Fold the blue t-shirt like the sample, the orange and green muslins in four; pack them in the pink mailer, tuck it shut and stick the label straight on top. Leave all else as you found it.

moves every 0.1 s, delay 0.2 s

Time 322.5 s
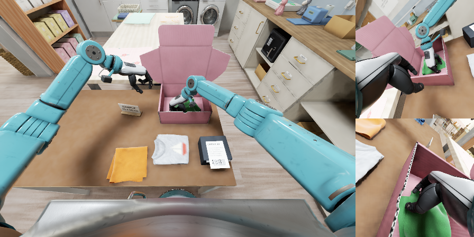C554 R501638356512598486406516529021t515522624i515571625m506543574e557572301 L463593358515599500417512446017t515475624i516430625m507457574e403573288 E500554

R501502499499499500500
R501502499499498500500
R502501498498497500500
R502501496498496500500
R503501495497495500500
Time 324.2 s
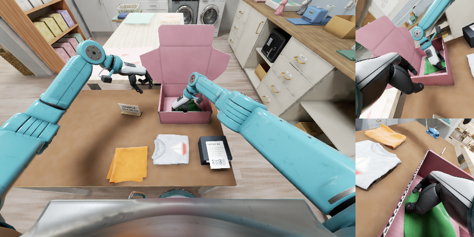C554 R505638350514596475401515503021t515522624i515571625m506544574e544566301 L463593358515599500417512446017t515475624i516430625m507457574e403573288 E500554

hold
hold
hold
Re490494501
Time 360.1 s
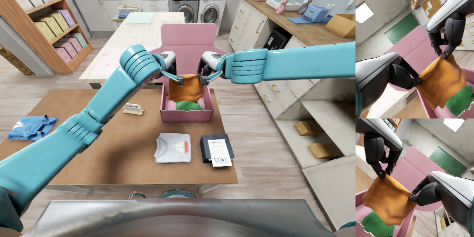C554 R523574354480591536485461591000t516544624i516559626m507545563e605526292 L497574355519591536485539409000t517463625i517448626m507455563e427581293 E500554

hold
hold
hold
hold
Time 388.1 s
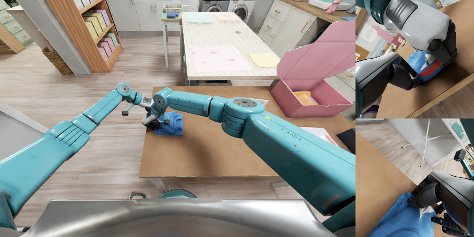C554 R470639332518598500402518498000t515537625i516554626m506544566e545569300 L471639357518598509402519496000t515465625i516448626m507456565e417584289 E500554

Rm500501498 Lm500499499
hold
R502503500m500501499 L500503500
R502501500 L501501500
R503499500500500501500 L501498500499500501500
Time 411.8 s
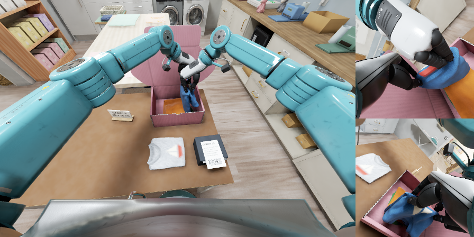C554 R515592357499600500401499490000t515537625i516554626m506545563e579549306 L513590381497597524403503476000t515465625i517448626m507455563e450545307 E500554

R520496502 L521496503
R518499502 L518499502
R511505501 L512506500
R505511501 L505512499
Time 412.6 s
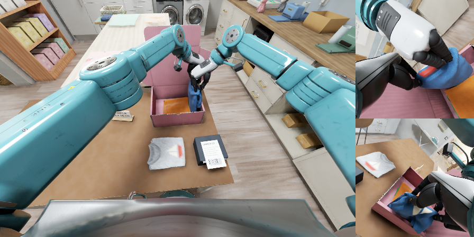C554 R524595358499600500401499490000t515537625i516554626m506545563e584551304 L521594382498597525403504476000t515465625i517448626m507455563e469543302 E500554

hold
hold
hold
R500500500
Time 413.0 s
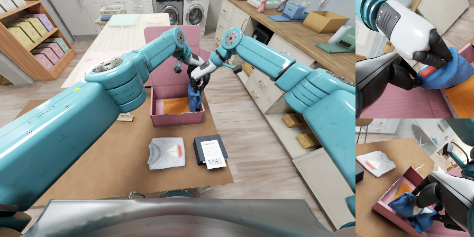C554 R524596358499600500401499490000t515537625i516554626m507545563e584551304 L521594382498597525403504476000t515465625i517448626m507455563e470543302 E500554

hold
L500501500
hold
hold
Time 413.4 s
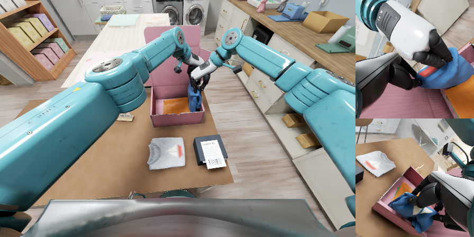C554 R523596358499600500401499490000t515537625i516554626m506545563e584551304 L521594382498597525403504476000t515465625i517448626m507455563e470543302 E500554

hold
hold
hold
R499502499 L499502500e494503504
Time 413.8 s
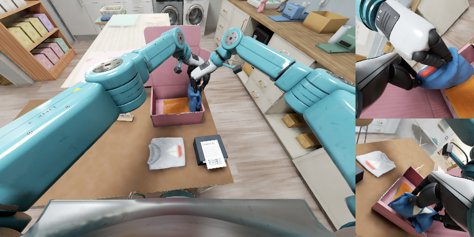C554 R523596358499600500401499490000t515537625i516554626m507545563e584551304 L521595382498597525403504476000t515465625i517448626m507455563e470543302 E500554

R497505499500501500500 L497504500e487505506
R494508498 L494507501501500501500e479507509
R492510498 L493510499e473507510
R491514498 L491515498500500501500e476508507
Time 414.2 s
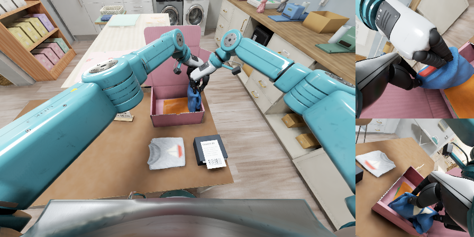C554 R522598357499600500400499490000t515537625i516554626m507545563e584552304 L520597382496597526403503476000t515465625i517448626m507455563e465545304 E500554

R490515499 L490515498500500501500e482508504
R490515499 L490515499500500502500e489508502
R490515500500500501500 L490515500500499502500
R490516500 L490516500500499503500
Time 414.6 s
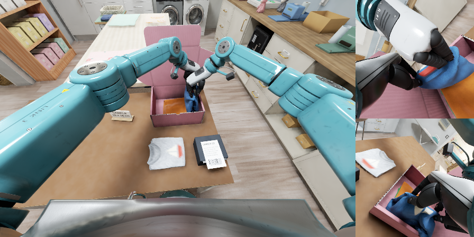C554 R518604357499600500400499490000t515537625i516554626m507545563e581555304 L515603381494596526403501475000t515465625i517448626m507455563e457548306 E500554

R489514500500500501500 L489515500500499503500
R488514499500500501500 L488514500499499503500
R487513500 L487512500499499503500
R486512500500500501500 L487511499499500503500
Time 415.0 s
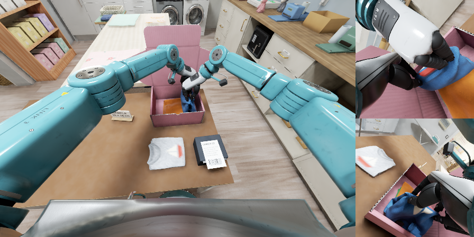C554 R513610357498600500400498490000t515537625i516554626m506545563e577559304 L511608381490596525404497474000t515465625i517448626m507455563e455551306 E500554

R486512499500500502500 L486511499499500503500
R485512498 L485511499499499503500
R485511499500500502500e489502501 L486511499499499503500
R485511499e488501501 L485510499499499503500
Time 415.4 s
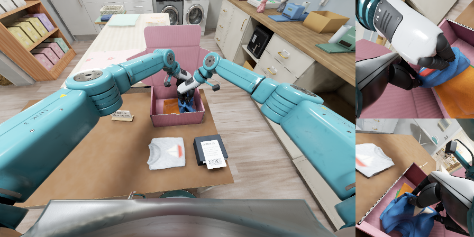C554 R507615357496600500401496490000t515537625i516554626m506545563e572562304 L505613381486596524404492473000t515466625i517448626m507455563e451552306 E500554

R485510499500500501500e487504500 L484510499499499503500
R484510498500500501500 L484509498499499503500
R484509498500500502500 L484508498499499503500
R484508499 L485508498500500503500
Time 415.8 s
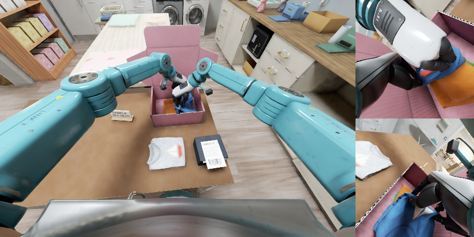C554 R501619356494600499401494490000t515537624i516554626m506545563e567563304 L498617380481596522405488472000t515466625i517448626m507455563e447554306 E500554

R484508499500500502500 L484508499500500503500
R483509498 L483507499500499502500
R483509498500501502500 L483507498499499502500
R483507499 L483507498499499503500
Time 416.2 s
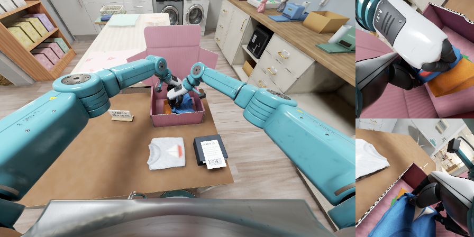C554 R494623355492600499401491490000t515537624i516554626m507545563e560565304 L492620379478595522406484471000t515466625i517448626m507455563e441555306 E500554

R484507499501500502500 L484508498500500503500
R485507498 L485507499500500503500
R487506498500500502500 L487506499500499503500
R490504499e488497500 L490504499500499503500
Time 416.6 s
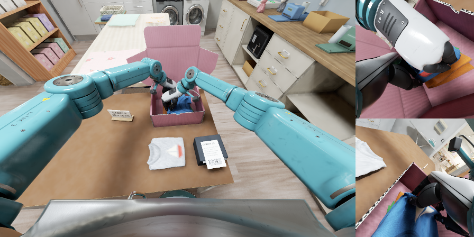C554 R487626355489599499401489491000t515537624i516554626m507545563e554567303 L485624379474594521406480471000t515466625i517448626m507455563e437556306 E500554

R493503500500500501500e490495500 L493502499
Re495497501
hold
hold
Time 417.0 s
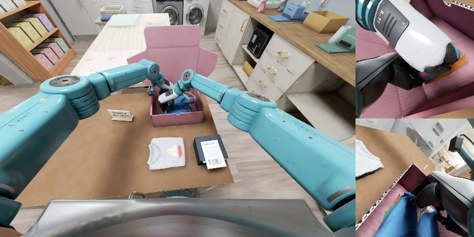C554 R484628354487599499401487491000t515537624i516554626m507545563e550566303 L481625378471593521407478470000t515466625i517448626m507455563e435556306 E500554

hold
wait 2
R500500500
R500501500500500501500 L500501500
R499503500499500502500 L499503500500499502500
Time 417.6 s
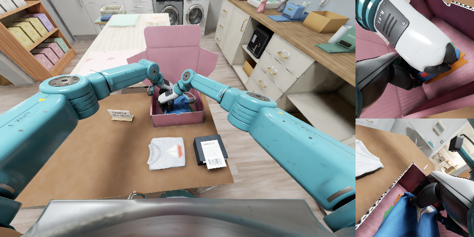C554 R483627354487599499401487491000t515537624i516554626m507545563e550566303 L481625378471593521407478470000t515466625i517448626m507455563e435556306 E500554

R499504500499500503500 L499505500500499503500
R499504499500500503500 L499505500500499503500
R499505499500500503500 L499505500
R499505499500499503500 L499505500500500502500
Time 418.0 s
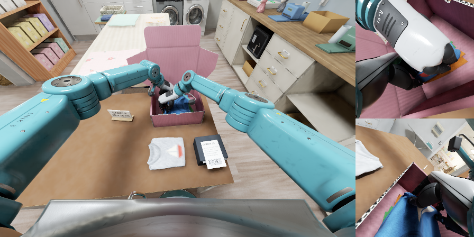C554 R483629354484599499402484491000t515537624i516554626m507545563e549567302 L481626378468592520408475469000t515466625i517448626m507455563e436556306 E500554

R498503499499499503500 L499504500500500503500
R499502500
L500500500
hold
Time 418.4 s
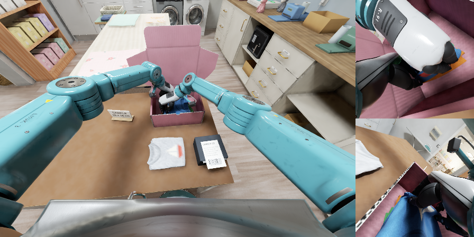C554 R483630354480598497403480490000t515537624i516554626m507545563e546567301 L480628378465591520409472469000t515466625i517448626m507455563e438557306 E500554

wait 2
Lt502475490
Rt501516494i503483493m500500502 Lt502481493i503516493m500501502
Rt500502498i500499498m500499507 Lt500496497i500499498m500502507
Rt500490500i499513500m500500508 Lt500507499i499484500m499500508
Rt500488500i499514499m500499509 Lt500510500i499483500m499499508
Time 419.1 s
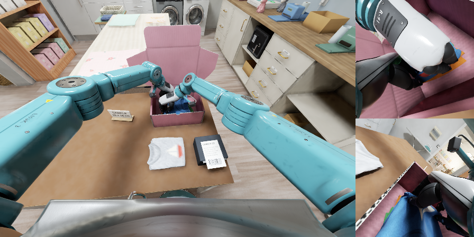C554 R483630354480598498402480490000t515537624i516555626m507544565e546567301 L480628378465591520409472469000t515466625i516447626m507456565e438557306 E500554

Rt500487500i499515499 Lt500511500i499484499m500499504
Rt500494500i500507499 Lt500505500i499493500m500500502
Ri500502500 Li500499500m500500501
Rt500501500 Lm500500501
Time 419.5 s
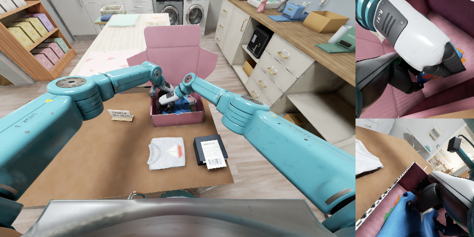C554 R483630354480598497402480490017t515524624i515570625m507543574e546567301 L480628378465591520409472469018t515475624i515430625m506456573e438557306 E500554

Ri500498500 Li500502500
Ri500499500 Lm500501501
hold
hold
Lm500500501
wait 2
R500496500 L500497500
R499492500 L499493500
R499487499501501500500 L498487501500499499500
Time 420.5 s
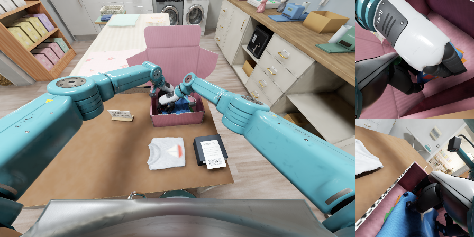C554 R483630354480598497402480490016t515525624i515569625m507543574e547567301 L480627378465591520409472469016t515475624i515432625m506457574e438556306 E500554

R499483499 L498484501
R500479498 L498481500
R499476498e515488506 L499478500499500499500
R500475498500500499500 L499477500500501498500
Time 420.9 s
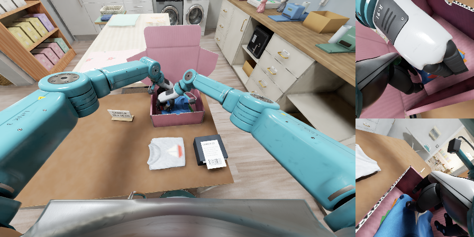C554 R482623354480598499402480491016t515525624i515569625m507543574e554566303 L480621378466592520409473468016t515475624i515432625m506457574e435553306 E500554

R500475498500500498500 L500478500500501497500
R500476497500500497500 L499478500500501496500
R500476497500500497500 L499478500500501495500e488488500
R501477497500500497500 L500480499500501495500
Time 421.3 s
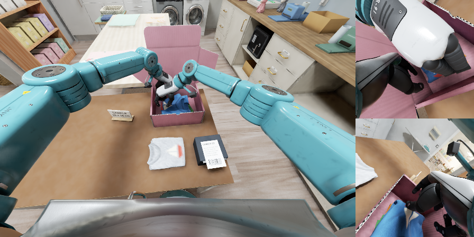C554 R482612353483599499402483491016t515525624i515569625m507543574e559560305 L480612378470593520408477469016t515475624i515432625m506457574e431549307 E500554

R501480497500500497500 L500483499500501495500
R500485497 L501487500500501496500
R500490498500500498500 L500491500500501497500
L500495500
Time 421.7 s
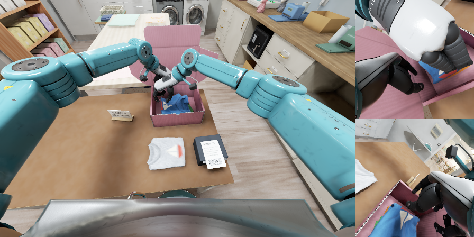C554 R482603351487599499401487491016t515525624i515569625m507543574e562555307 L480604378477595521406484471016t515475624i515432625m506457574e427545306 E500554

hold
R500500500
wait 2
R504498501499502501500t500494500i500505500 L498499499500498498500t500506500i500494500
R509496502497504503500 L496497499499496496500
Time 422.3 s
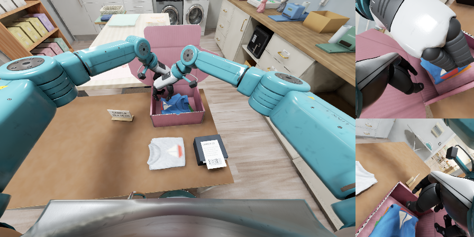C554 R483603351488599499401488491016t515525624i515569625m507543574e562554307 L480603378478595521406485471016t515475624i515432625m506457574e426545306 E500554

R512495503496505504500 L495495498498495494500t500505500
R513494503496506504500 L495494498498494494500
R514493503496507504500 L494494498498493493500
R516494503496508504500 L493494498498493493500
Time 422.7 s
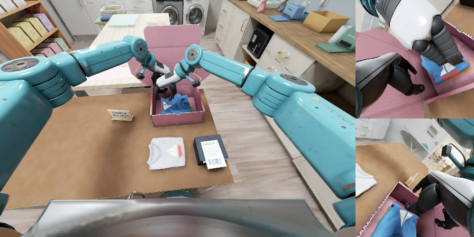C554 R486601352484599496401484498024t515520624i515574625m507543574e567555306 L479601377483597519407490466025t515481624i515426625m506456575e421545305 E500554

R517494503495508504500e520499497 L492494498497493492500
R518493504495508505500e521498496 L492493498497492492500
R520491504495509505500 L491492498497491491500
R521492504494510506500 L490492497497491491500
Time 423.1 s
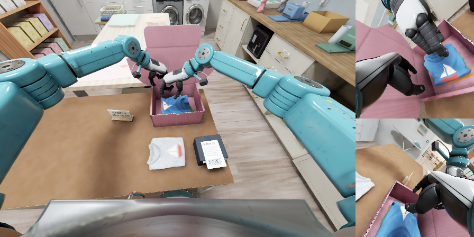C554 R494598354477597492403478512024t515520624i515574625m507543574e576555305 L476598376493599513411500455025t515481624i515426625m506456575e416546303 E500554

R522492505494510506500 L490492497496491490500
R523491506494510506500 L489492497496491490500
R525491507493511506500 L487492497497490490500
R526491507493511506500 L486492496497490490500
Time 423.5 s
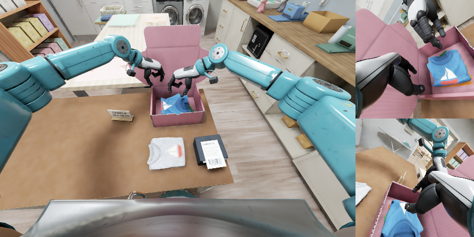C554 R503594356467594488408471528024t515520624i515574625m507543574e586556302 L472595375505600508419509443025t515481624i515426625m506456575e408546300 E500554

R528491508493511506500 L485491496496489489500
R529490509493512507500 L484491496496489488500
R531491510493512507500e521499489 L482491496496489488500
R532491511493512507500 L481491496496489489500
